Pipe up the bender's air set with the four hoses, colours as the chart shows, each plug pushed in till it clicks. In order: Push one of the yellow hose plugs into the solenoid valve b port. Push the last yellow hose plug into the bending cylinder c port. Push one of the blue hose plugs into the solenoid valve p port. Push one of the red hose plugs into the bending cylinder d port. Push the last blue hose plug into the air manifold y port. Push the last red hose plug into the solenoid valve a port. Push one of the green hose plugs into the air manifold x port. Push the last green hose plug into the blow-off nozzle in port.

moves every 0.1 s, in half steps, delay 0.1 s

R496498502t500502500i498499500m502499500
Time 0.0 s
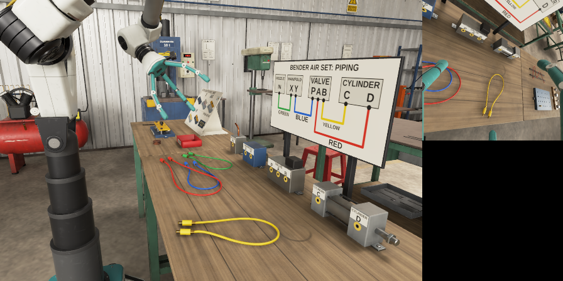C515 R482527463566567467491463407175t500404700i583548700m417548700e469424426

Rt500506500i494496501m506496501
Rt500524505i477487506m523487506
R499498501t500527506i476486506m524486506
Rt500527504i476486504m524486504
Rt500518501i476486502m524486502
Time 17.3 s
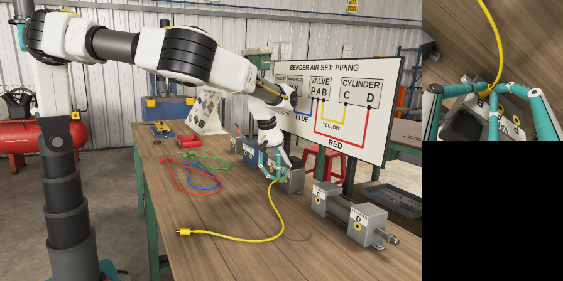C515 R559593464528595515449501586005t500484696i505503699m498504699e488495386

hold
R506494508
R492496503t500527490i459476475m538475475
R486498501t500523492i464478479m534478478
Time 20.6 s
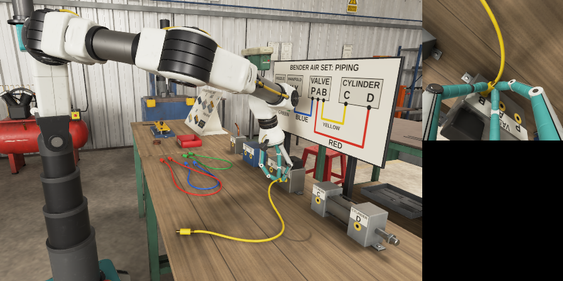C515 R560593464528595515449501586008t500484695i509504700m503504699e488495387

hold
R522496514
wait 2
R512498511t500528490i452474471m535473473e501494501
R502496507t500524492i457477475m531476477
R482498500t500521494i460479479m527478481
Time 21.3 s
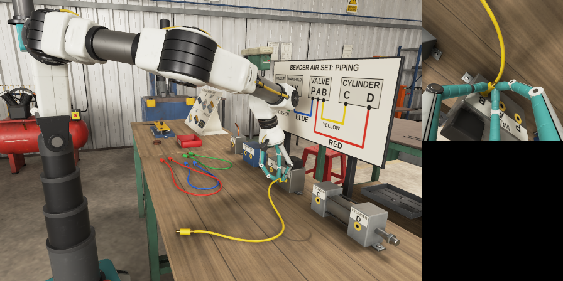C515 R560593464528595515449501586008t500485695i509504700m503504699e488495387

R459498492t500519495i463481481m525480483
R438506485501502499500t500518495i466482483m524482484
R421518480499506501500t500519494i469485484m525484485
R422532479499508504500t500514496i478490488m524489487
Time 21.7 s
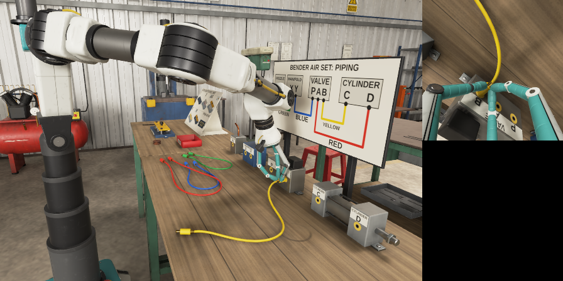C515 R557592464530594517449501586003t500483697i502499699m496499700e486493383

R443542486500508503500t500506499i480494491m523493490
R466540493500506503500t500507498i479492490m524492489
R481532497t500496504i496503502m506503501
Ri496503501
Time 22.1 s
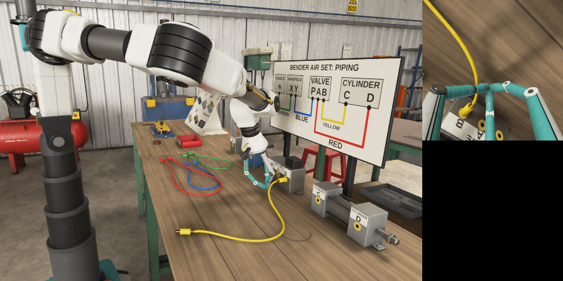C515 R546599461529595515453500588002t500488696i502497698m495497699e484494379

Rt500499502
Rt500504500
R497496500t500493500i500503499m500503499
Rt500493500
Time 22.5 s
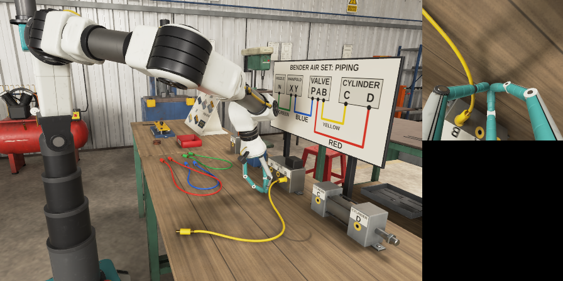C515 R545601460529595515453500588002t500487699i503499701m494500702e484495379

Rt500493500i500502498m501502498
Rt500492500i498500498m503500498
Rt500492500i497499497m504499497
Rt500492500i496499497m504498497
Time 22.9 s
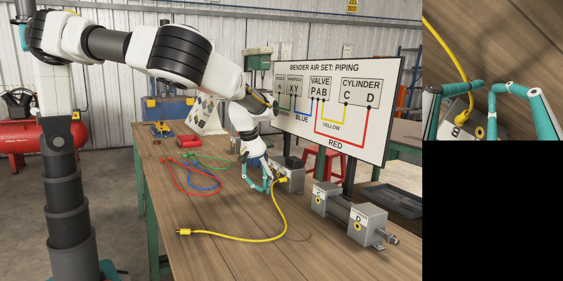C515 R545601460529595515453500588011t500475699i504501699m494503700e484495379

Rt500491500m505498497
Rm505498497
hold
hold
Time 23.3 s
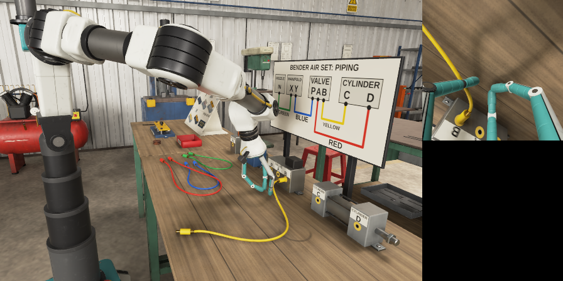C515 R545601460529595515453500588017t500465699i504501697m495501698e484495379

hold
R497482500
R494462497
R481432485500504503500
R463414467500508508500
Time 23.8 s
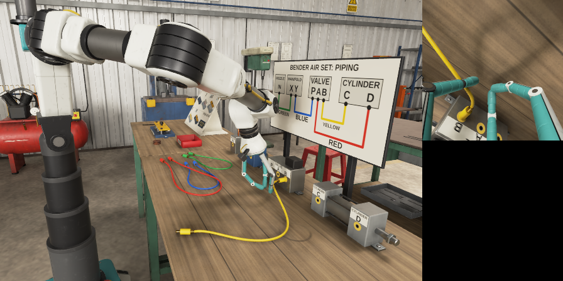C515 R545598460529595515453500588017t500465699i504501697m495501698e483494378

R436414440500514518500
R415428415500520527500
R401448401501528535500
R396460394499532540500
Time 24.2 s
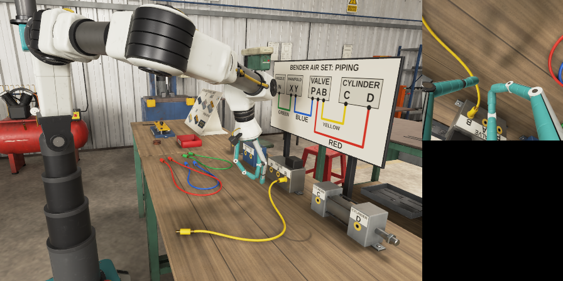C515 R534585449520597513461496592017t500465699i504501697m495501698e477489368

R396472394497534543500
R396478394494536546500
R395486395491538546500
R395492395490536544500
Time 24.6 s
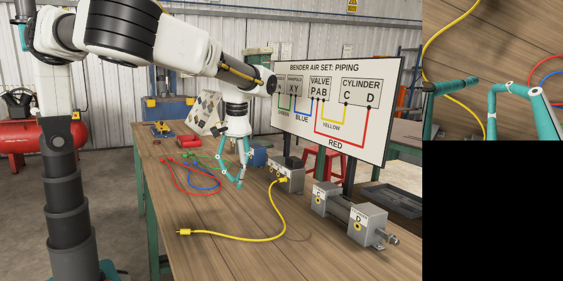C515 R515581431498600509483490598017t500465699i504501697m495501698e466485357

R395502395488534540500
R395512395488532537500
R403526402488526532500e448488465
R415538415490520526500e459492474
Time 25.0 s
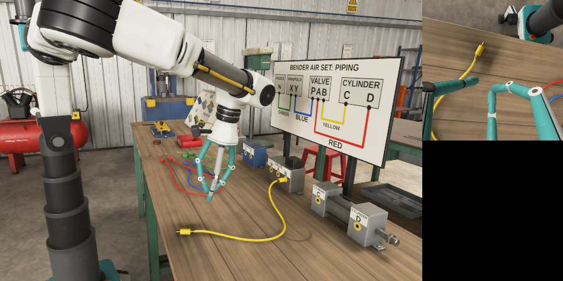C515 R496581412477597506505495600017t500465699i504501697m495501698e456482349

R442542442492512517500e478500486
R469540469495508509500
R487526488
hold
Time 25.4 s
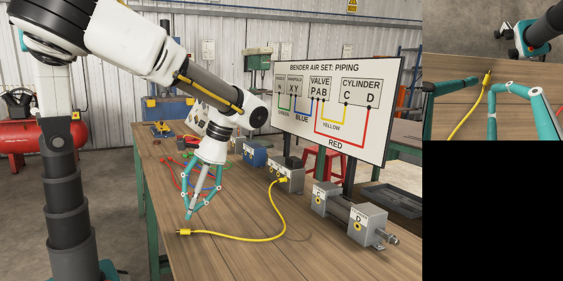C515 R487588403468595504513500599017t500465699i504501697m495501698e450481345

R497502500
hold
hold
hold
hold
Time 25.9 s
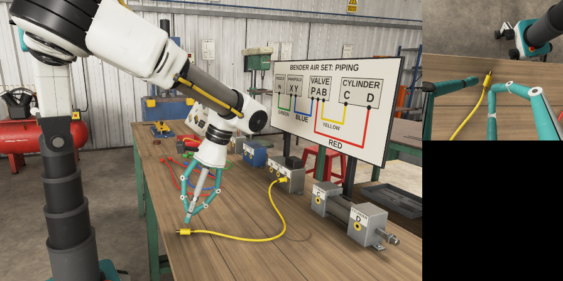C515 R486589402468595504513501599017t500465699i504501697m495501698e451481346

hold
R499496501
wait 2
R497522506501504501500t500505500i499502502m502501502
R495548509501508501500
R496564507t500505500i498501502m503499501
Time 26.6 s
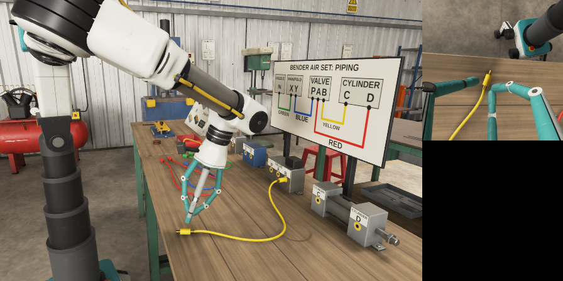C515 R487591403468594504514500599017t500468699i505502699m494503700e451481346

R497560503500504500500t500505500i497499500
R497546497t500505500
R497532497t500504500
R497516497t500504500
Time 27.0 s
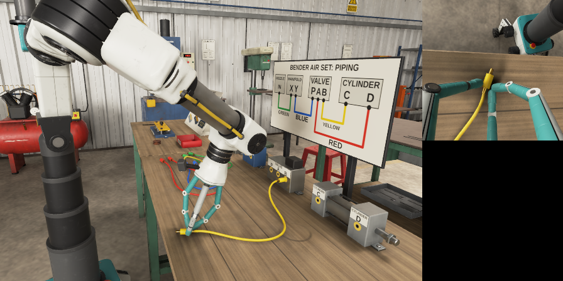C515 R486601403467594505516500599012t500474699i505501700m495502700e455484348

R496508499t500504500
Rt500504500
Rt500505500
Rt500504499i491497497m505497498
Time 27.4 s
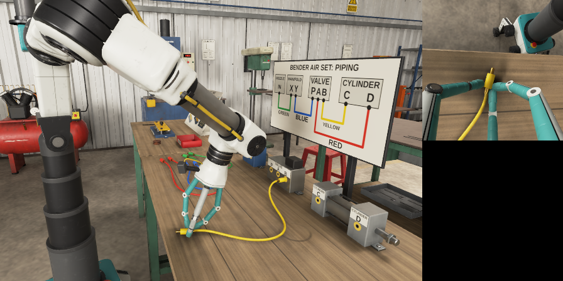C515 R487602403467594505517501599010t500477699i507502701m497502699e456484349

Rt500512496i481491491m515491493
Rt500520493i471485485m524485487
R494502500t500520493i470485484m526485486
R494486500
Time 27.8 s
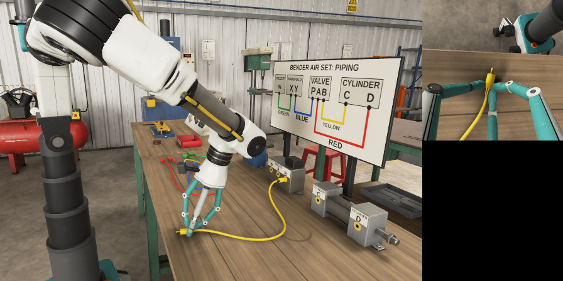C515 R487602403467594505517501599006t500480698i506501700m499501698e456484349

R499466501501498499500
R513438504507482495500t500515496i474487487m521488489
R532420507512464489500t500512497i478489490m517490492
R550424513518440486500
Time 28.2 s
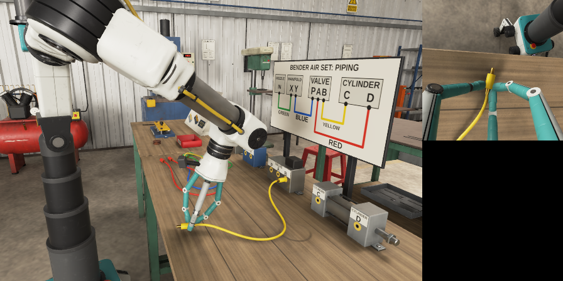C515 R488596403468595505512498599006t500480698i506501700m499501698e454483348

R562438515520426480500
R566458516522414479500i478489489
R565468515520410478500
R560476514519408476500
